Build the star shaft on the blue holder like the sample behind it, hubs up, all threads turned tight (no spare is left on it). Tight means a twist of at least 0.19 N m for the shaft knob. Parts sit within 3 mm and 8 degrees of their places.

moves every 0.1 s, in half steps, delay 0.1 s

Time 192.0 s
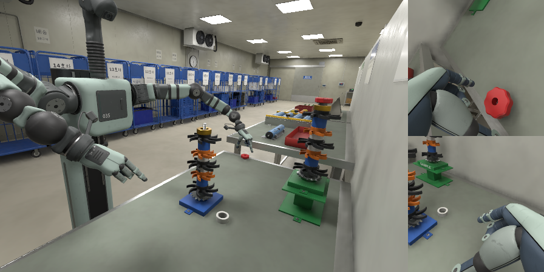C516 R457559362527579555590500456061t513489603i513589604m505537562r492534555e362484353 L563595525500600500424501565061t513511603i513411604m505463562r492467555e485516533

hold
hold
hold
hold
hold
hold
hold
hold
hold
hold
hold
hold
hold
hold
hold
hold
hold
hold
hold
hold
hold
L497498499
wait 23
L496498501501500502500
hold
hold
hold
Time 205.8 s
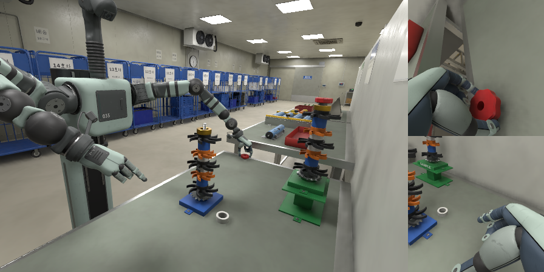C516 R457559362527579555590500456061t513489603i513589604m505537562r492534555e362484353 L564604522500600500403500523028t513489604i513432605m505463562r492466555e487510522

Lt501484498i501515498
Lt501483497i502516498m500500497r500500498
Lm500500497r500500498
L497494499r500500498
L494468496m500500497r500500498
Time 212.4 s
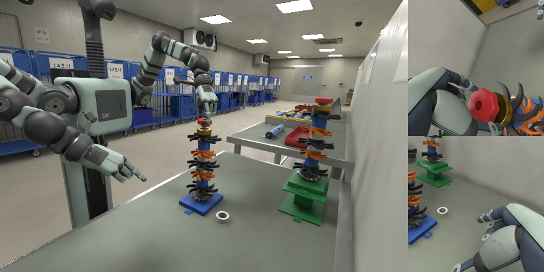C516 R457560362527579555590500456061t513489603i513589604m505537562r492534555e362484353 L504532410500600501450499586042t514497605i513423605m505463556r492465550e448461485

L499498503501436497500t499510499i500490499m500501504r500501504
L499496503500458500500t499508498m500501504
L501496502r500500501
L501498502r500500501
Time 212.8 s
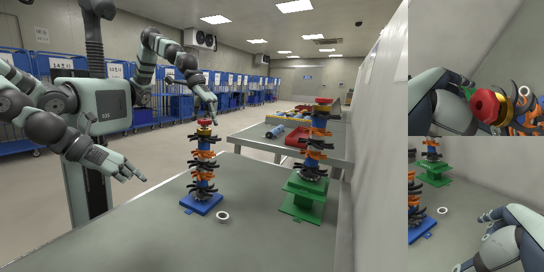C516 R457560362527579555590500456061t513489603i513589604m505537562r492534555e362483353 L504531409500600500421500561058t513509604i513413604m505464561r492466555e442461480

Lt500501500
hold
L497498503499500498500
hold
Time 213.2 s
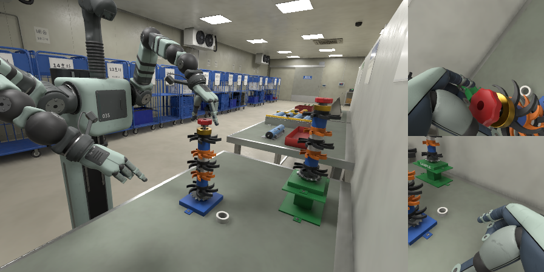C516 R457560362527579555590500456061t513489603i513589604m505537562r492534555e362483353 L504532409500600500421500561060t512511603i513413605m505464562r492466555e442461480

L499498503
L496500506
L479504520
L457506529
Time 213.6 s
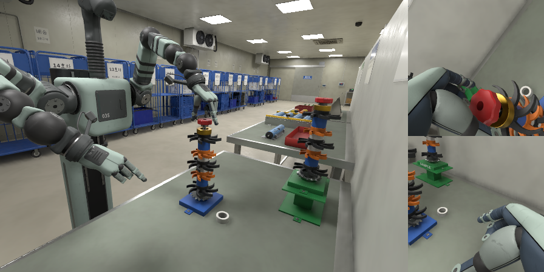C516 R457560362527579555590500456061t513489603i513589604m505537562r492534555e362483353 L503532410500600500421500561059t512510603i513413605m505464562r492466555e440459481

L446504516e485486520
L445502499e495494510
L446500509i499508503e489490512
L453500530i498509503
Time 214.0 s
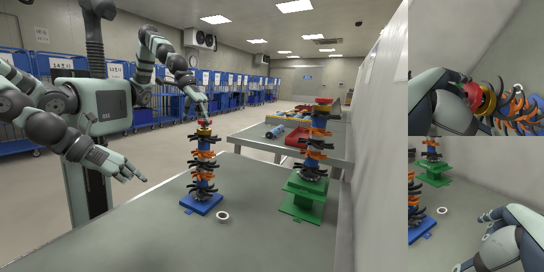C516 R457560362527579555590500456061t513489603i513589604m505537562r492534555e362483353 L493533411500600500421501562063t512510603i514406602m505464562r492466555e437456485

L477500550i497507502
L504500556
L533502548
L548502530i498496499
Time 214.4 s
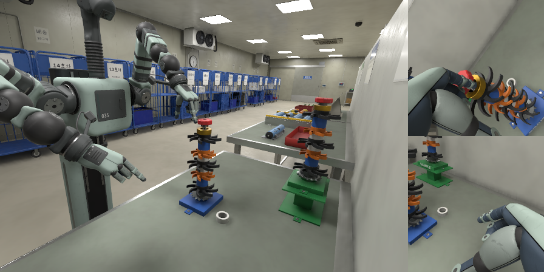C516 R457559362527579555590500456061t513489603i513589604m505537562r492534555e363483353 L489533420501600500421501562057t512510603i513418606m505464562r492466555e436453492

L547500503i499493498
L539498477i499490497
L518498454i501489497
L495498441i503488496
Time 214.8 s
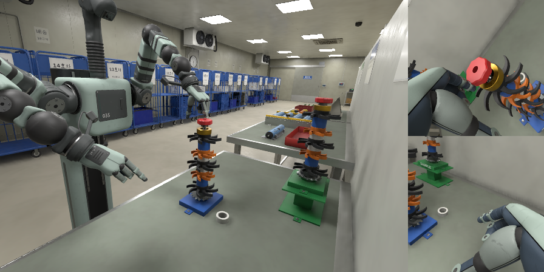C516 R457559363527579555590500457061t513489603i513589604m505537562r492534555e363484353 L500533421500600500420500560057t513510603i509417605m505464562r492466555e441456488

L463500445i505492498
L440502465i506499500
L434500499i506505503
L448498528i503508504
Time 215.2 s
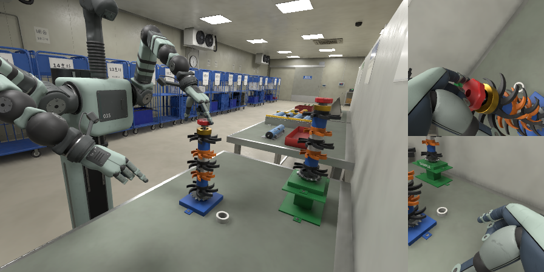C516 R457560361527579555590500456061t513489603i513589604m505537562r492534555e362483353 L493533411500600500421500561065t513510603i513402600m505464562r492466555e437456485

L476498548i501509504
L506500555i500508503
L531502549i498507503
L550504536i495503501
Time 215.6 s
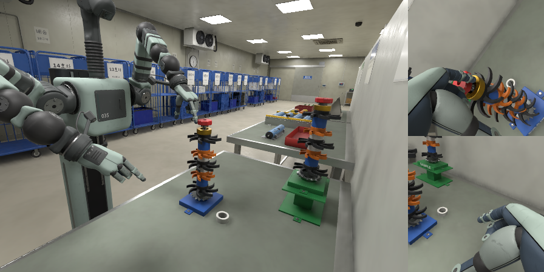C516 R456559362527579555590500456061t513489603i513589604m505537562r492534555e363483353 L489533420500600499422501562059t513510603i520414605m505464562r492466555e436453492

L555502507i495496499
L547500476i496492497
L522500453i496487496
L494500439i498486495
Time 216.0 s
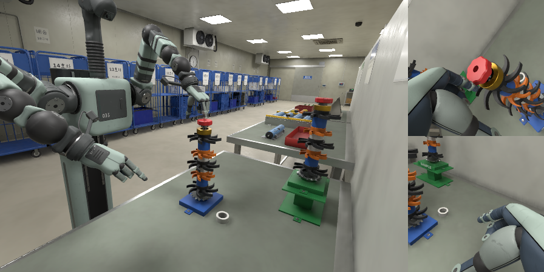C516 R457559363527579555590500457061t513489603i513589604m505537562r492534555e363484353 L500533421500600500420500560056t513510603i511420606m505464562r492466555e441456489

L462500441i502488496
L438502459i504495498
L433500495i505503502
L444500529i504508504
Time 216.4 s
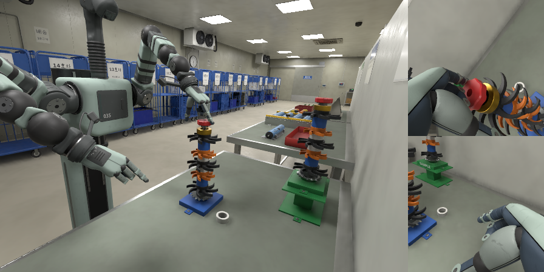C516 R457560361527579555590500456061t513489603i513589604m505537562r492534555e362483353 L494533411501600500421501561065t513510603i512402599m505464562r492466555e437456485

L475500551i501508504
L506500555i499506502
L533502548i498504501
L551504534
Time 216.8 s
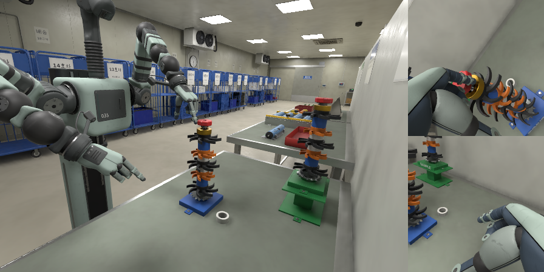C516 R456559362527579555590500456061t513489603i513589604m505537562r492534555e363483353 L489533420501600499422501562058t513510603i517415605m505464562r492466555e436454492

L554502503i497494498
L545500477i497490497
L522500453i498487496
L501500439i500488496
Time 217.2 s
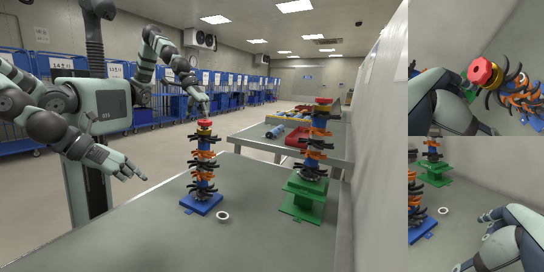C516 R457559363527579555590500457061t513489603i513589604m505537562r492534555e363484353 L499533421500600500420500560057t513510603i510417605m505464562r492466555e441457489

L505494439i503492497
L520490453i504500500
L522492478i503503502
Li501504502
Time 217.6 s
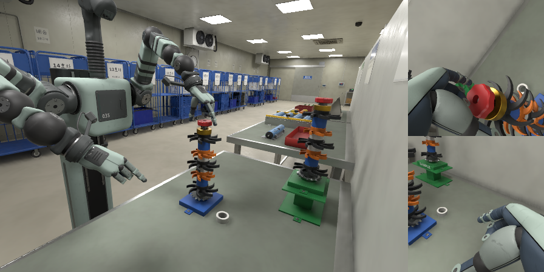C516 R456560362527579555590500456061t513489603i513589604m505537562r492534555e362484353 L503533409500600500421500561062t513510603i512407601m505464562r492466555e444461481

hold
Li500502501
hold
hold
